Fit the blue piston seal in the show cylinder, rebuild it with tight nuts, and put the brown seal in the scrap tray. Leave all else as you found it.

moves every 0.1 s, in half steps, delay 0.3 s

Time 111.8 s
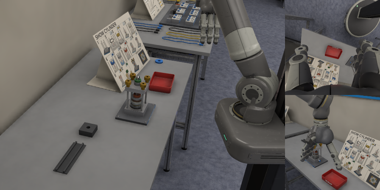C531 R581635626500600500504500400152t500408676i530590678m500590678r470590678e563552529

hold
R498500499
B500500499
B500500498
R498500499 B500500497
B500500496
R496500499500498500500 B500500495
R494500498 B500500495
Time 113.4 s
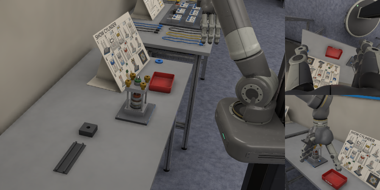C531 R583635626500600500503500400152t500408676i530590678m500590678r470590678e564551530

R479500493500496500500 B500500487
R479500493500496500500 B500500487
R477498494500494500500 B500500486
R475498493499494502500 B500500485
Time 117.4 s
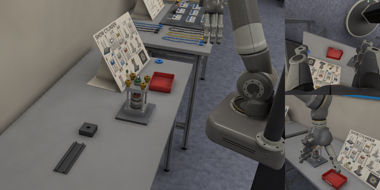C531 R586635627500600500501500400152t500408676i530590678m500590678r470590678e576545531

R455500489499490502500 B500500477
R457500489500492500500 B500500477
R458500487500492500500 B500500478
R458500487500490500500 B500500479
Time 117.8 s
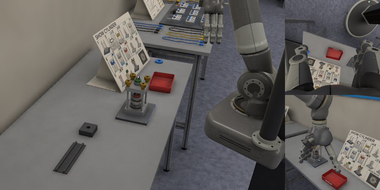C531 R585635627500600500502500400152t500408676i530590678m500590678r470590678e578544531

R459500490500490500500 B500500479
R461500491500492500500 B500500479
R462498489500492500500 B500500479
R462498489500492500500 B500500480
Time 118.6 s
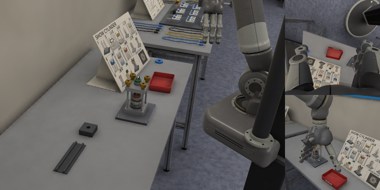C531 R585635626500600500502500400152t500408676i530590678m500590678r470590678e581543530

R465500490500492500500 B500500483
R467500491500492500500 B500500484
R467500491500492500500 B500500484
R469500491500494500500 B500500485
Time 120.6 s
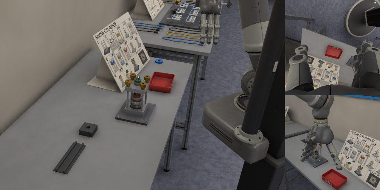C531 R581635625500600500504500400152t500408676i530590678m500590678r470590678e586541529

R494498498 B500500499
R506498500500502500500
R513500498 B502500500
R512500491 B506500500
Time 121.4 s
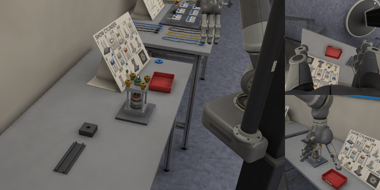C531 R582634625500600501504501400152t500408676i530590678m500590678r470590678e587540530

R514500477 B514500501
R512500479 B513500501
R511500481 B512500500
R510500484 B510500500
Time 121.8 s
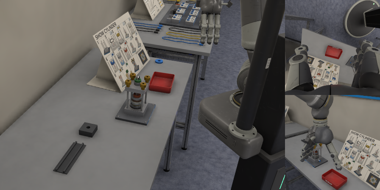C531 R582635625500600501504501400152t500408676i530590678m500590678r470590678e591538530

R507500487 B507500500
hold
R501498496
hold
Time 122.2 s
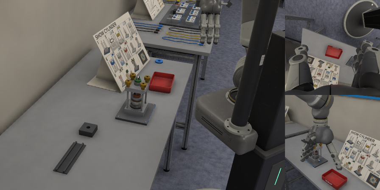C531 R581635626500600500504500400152t500408676i530590678m500590678r470590678e594537531

hold
hold
Ri500505498r500505498
Ri500516492r500516492
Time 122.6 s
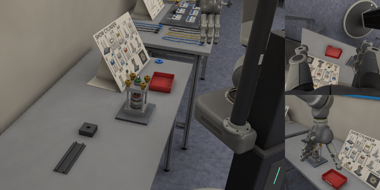C531 R581635625500600500504500400152t500408676i530590678m500590678r470590678e594537531

Ri500522488r500522488
Ri500523486r500523486
Ri500516489r500516489
Ri500513490r500513490
Ri500509493r500509493
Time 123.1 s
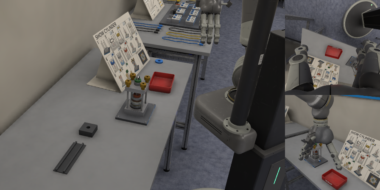C531 R581635625500600500504500400152t500407676i530611667m500590678r470611667e594537531

hold
R498500499t500503500m500497500
R489500490500490500500t500512500m500489500
R476500477500476500500t500507503i500498502m500489504r500498502
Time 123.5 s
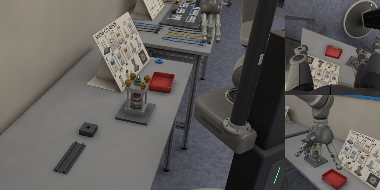C531 R581635625500600500504500400152t500407676i530624657m500590678r470624657e594537531

R465500462500460500500t500500499i500499500m500500499r500499500
R455500454500446500500t500505499m500496499
R448500450500436500500t500508498i500501499m500494498r500501499
R446498449500430500500t500510499m500491499
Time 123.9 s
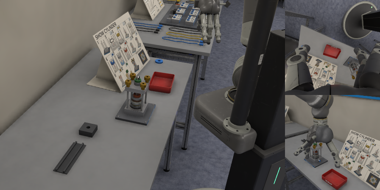C531 R577635621500600500522500402144t500414678i530624658m500581680r470624658e599536529

R448500448498426499500t500509499m500490499
R450500451498426499500t500508500m500489500
R451500453497424501500t500506500m500489500
R453500454497422501500t500506500m500488500e525502502
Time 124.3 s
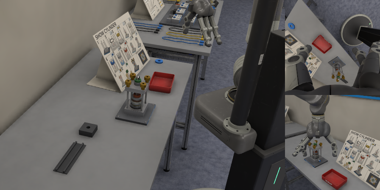C531 R566634611500600501563501423128t500423676i530622660m500574678r470622660e609536525

R455500454500424500500t500507500m500488500e522502503
R455500454500424500500t500508500m500488500e514502503
R454500456500422500500t500509500m500488500e508500503
R454500456497422501500t500509500m500488500e504500506
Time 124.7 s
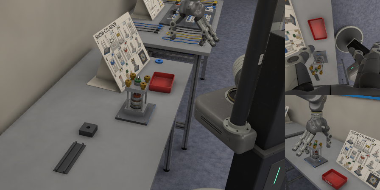C531 R554635599500600501598500479103t500431676i530623659m500558678r470623659e614536525

R456500457497422501500t500509500m500488500
R456500457500422500500t500509500m500488500
R455500454500422500500t500509500m500488500
R455500454497422501500t500509500m500488500
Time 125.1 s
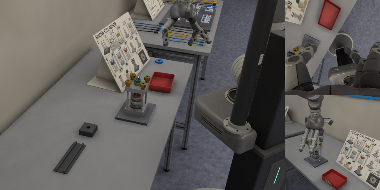C531 R544635589500600500592500539079t500441676i530623659m500543678r470623659e615536526

R454504456497422501500t500511500m500489500
R454506456500424500500t500512500m500495500e485500505
R453508454500424500500t500512500m500496500e483500505
R451510453499424502500t500512500
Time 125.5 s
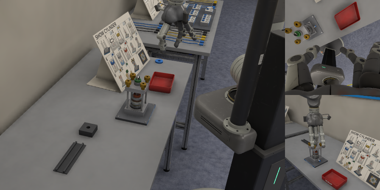C531 R535635580500600500559500581058t500449676i530623659m500531678r470623659e612536526

R451518453499426502500t500513500
R451528451500428500500t500507498i500501499m500490497r500501499
R460538458500436500500t500516495i500498501m500476491r500498501
R469544468499446502500t500502500i500502498m500501500r500502498
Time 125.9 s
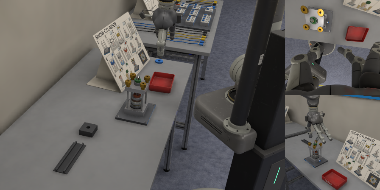C531 R524637570500600500503500600040t500463676i530623659m500526678r470623659e606536526

R481540483499462502500t500502501i500505496m500510503r500505496
R492530493499476502500i500503497r500503497
R498518499499488502500i500504496r500504496
R502506501
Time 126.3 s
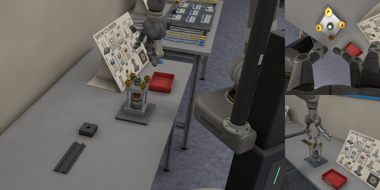C531 R516646561501600500458500591019t500473674i530619662m500515675r470619662e597536523

hold
hold
hold
hold
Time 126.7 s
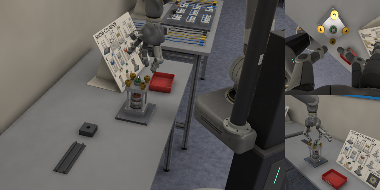C531 R516649561500600500450500587030t500472676i530624657m500526678r470624657e596536522

hold
R487502493
R475506487
R471522486
R475538487
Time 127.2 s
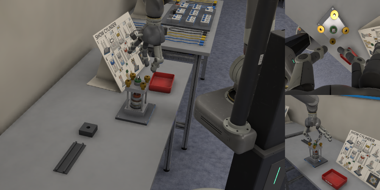C531 R515649560500600500451500587030t500472676i530625657m500526678r470624657e595536522

R486546493500502500500
R496544499
R500534500
R502524501e482504490
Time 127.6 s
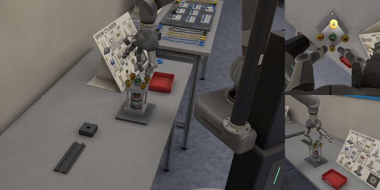C531 R509656558501600500451500587030t500472676i530625657m500526678r470625657e585538519

R502512501
hold
R500500500
hold
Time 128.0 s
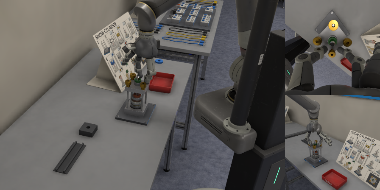C531 R509662558500600500451500587030t500472676i530625657m500526678r470625657e581538517

hold
hold
hold
R494500511
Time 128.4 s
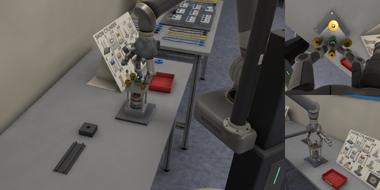C531 R509662558500600500451500587030t500472676i530625657m500526678r470625657e581538517

R490500522
R502502524
R520500522
R533500526
R536500536
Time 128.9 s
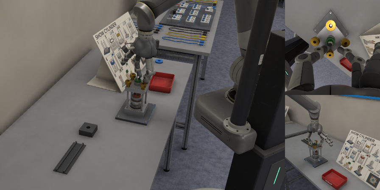C531 R508662561500600500452500587031t500472676i530625657m500526678r470625657e579539517

R523500544t500508498
R511500536t500510498
R525500477t500511498
R547498415t500509498
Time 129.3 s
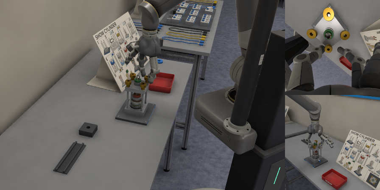C531 R515662566500600500452500587038t500465677i530625657m500526678r470625657e582538519

R532498426t500503499
R492500480t500498500
R464504500t500497501
R456500491498498499500
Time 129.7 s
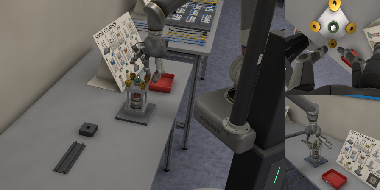C531 R522662557499600500451500587028t500475675i530625657m500526678r470625657e595536522

R452498481
R458500481t500499500m500492498
R468500508m500490498
R472500539m500493499
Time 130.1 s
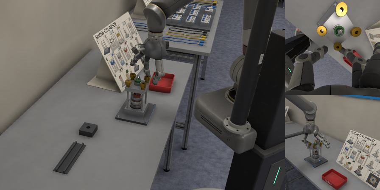C531 R515662557500600500452500588038t500473676i530625657m500534680r470625657e587537519

R487500542m500499500
R512500527
R532498524
R539500533
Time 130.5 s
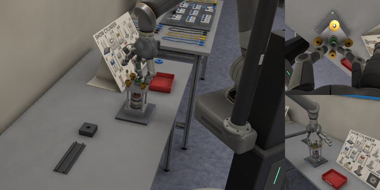C531 R508662561501600500451501587029t500472676i530625657m500524678r470625657e579539517

R525500543t500507499m500501500
R511500542t500509498
R520500490t500510498
R544500422t500509498
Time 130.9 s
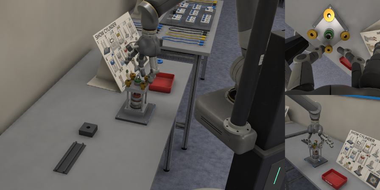C531 R515662566500600499451501587037t500465677i530625657m500525678r470625657e582538520

R539498420t500504499
R500498470t500499500
R468502500
R457500496t500497501
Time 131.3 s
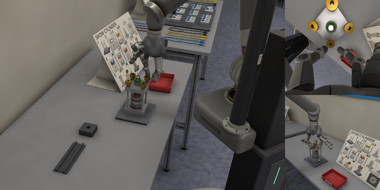C531 R522662557499600500451499587028t500475675i530625657m500526678r470625657e594536522

R450498485m500505502
R443500476m500502501e459508477
R459502496m500493499
R470498532m500494499
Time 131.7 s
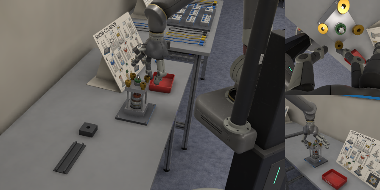C531 R518662558500600500453500588035t500473676i530625657m500531679r470625657e588537520

R484500545m500497499
R506502532
R528498523
R540500531t500503499
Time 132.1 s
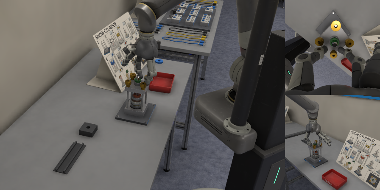C531 R509662560501600500451500587031t500472676i530625657m500527679r470625657e578539517

R530500542
R511500546t500509498
R516500502t500510497
R539500431t500510497
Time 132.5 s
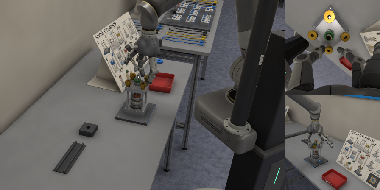C531 R514662565500600499451501587037t500465677i530625657m500525678r470625657e582538519

R541498413
R509498461t500499500
R473502499t500497501
R459502496
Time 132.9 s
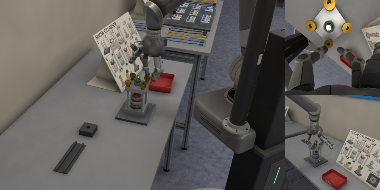C531 R521662557499600500451500587027t500475674i530625657m500525678r470625657e594536522

R453498483m500505502
R455502478
R469502485m500491499
Rm500491498
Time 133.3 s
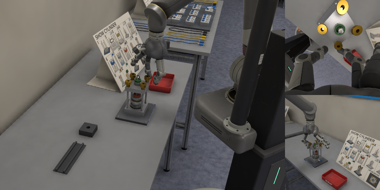C531 R517662558500600500452500588037t500473675i530625657m500533679r470625657e588537519

Rm500496499
hold
hold
R486500523
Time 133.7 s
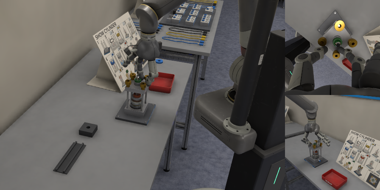C531 R511662555500600500451500587030t500473675i530625657m500526678r470625657e584538518

R476500545
R492500540m500501500
R517500525
R534498525t500501500
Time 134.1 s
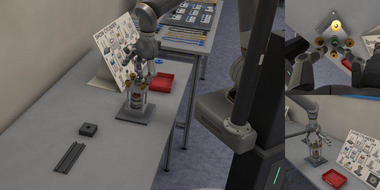C531 R509662559500600500451500587029t500473675i530625657m500525678r470625657e579539517

R536500536
R523500544t500507499e499500502
R511500536t500510499
R523500476t500510498
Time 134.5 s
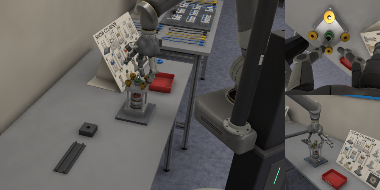C531 R515662566500600499451501587038t500465677i530625657m500526678r470625657e582538519

R545500418t500509498
R534498427t500503499
R495500477t500499500
R466502501t500497501
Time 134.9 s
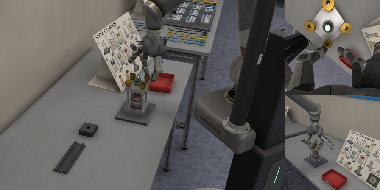C531 R521662558500600500451500587028t500475675i530625657m500526678r470625657e591537521

R458500494m500501500
R452498481
R457502478t500499500m500493499
R467500503m500490499
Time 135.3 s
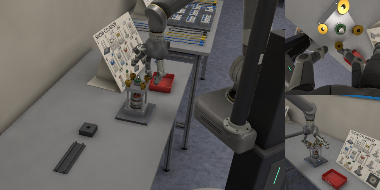C531 R517662558500600500452500588036t500473676i530625657m500532679r470625657e589537520

R470498536m500493499
R485500542m500498500
R511502529m500501500
R530500523
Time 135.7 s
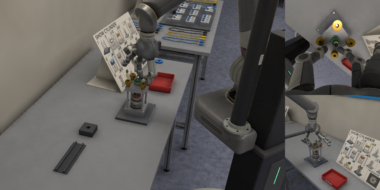C531 R509662559500600500451500587029t500473676i530625657m500525678r470625657e580539517

R537500532
R527500543t500506499
R512500544t500509498
R516500497t500510498
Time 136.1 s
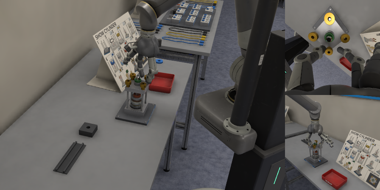C531 R514662565500600499451501587037t500465677i530625657m500525678r470625657e582538519

R540500429t500509498
R542498415
R507498462t500499500
R471502498
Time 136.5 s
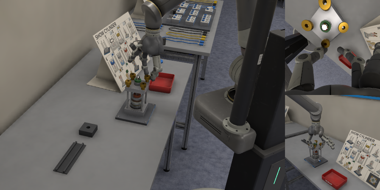C531 R519662562500600500451501587028t500474676i530625657m500526678r470625657e589537521

R459502496t500497501
R452498485m500506501
R442498478
R449502488t500499500m500495499e455508478
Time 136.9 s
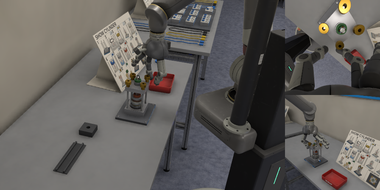C531 R520662558501600500453501588024t500474676i530625657m500521677r470625657e590537521

R466500524m500493499
R482498545
R503502535
R524500523
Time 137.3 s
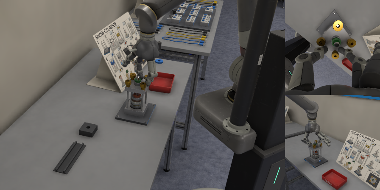C531 R510662557501600500451500587032t500472676i530625657m500527678r470625657e580539517

R537500528
R532500541t500505499
R515500548t500508498
R514500515t500510498
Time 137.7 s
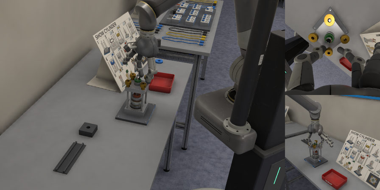C531 R513662563500600499451501587037t500466677i530625657m500526678r470625657e581538518

R533500448t500510498
R544498411
R519498445t500499500
R482502492
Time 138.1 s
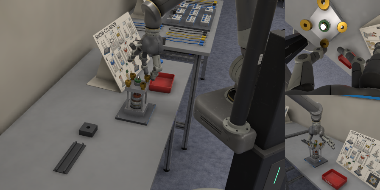C531 R520662561500600500451500587028t500475675i530625657m500526678r470625657e587537520

R462502499
R455498489m500503501
R448500478t500499500m500501500
R460502480m500493498
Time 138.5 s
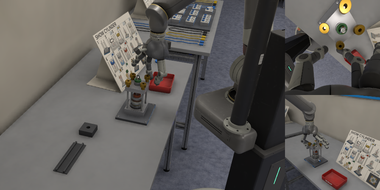C531 R519662558501600500452500588029t500473675i530625657m500525678r470625657e590537521

R484500490m500491498
R497498501
R499500502m500498500
hold
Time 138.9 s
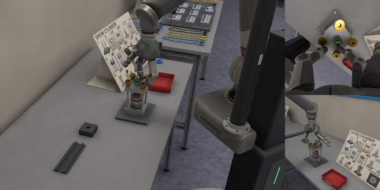C531 R511662555500600500451500587031t500473676i530625657m500526678r470625657e584538518

R498500506
R487500525
R480500540m500501500
R494500534e479506495
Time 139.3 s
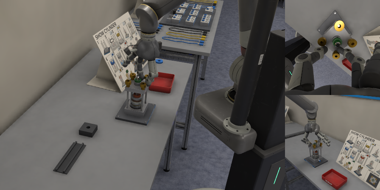C531 R511662556500600500451500587029t500473676i530625657m500525678r470625657e584538518

R519500526
R534500525t500501500
R534500535
R522500541t500507499
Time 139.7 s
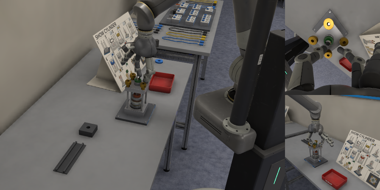C531 R510662561500600499451501587034t500469676i530625657m500526678r470625657e579539517

R508500530502502501500t500509498
R506498489502510501500t500510498
R508496454500524500500t500509498
R495496454500554500500t500506498
